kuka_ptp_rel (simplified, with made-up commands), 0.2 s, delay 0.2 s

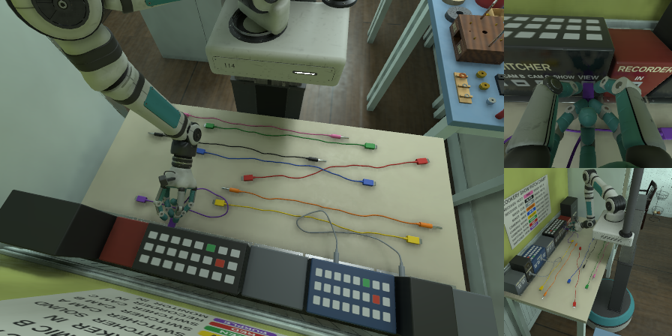R joints 39 68 126 -35 -73 133, 506 -185 63, 89 -1 -46, -37 -61 -70, 23, tips 0 -28 146, 27 -9 147, 3 9 144, 12 -17 93, -9 0 144. Torso joints 856. Base. Camera 597 126 735, -39 -15 -91, -21 97 -7

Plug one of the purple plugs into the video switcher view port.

GRIP(28.0)
SET_little({little_x -2.5, little_y -0.6, little_z -0.4})
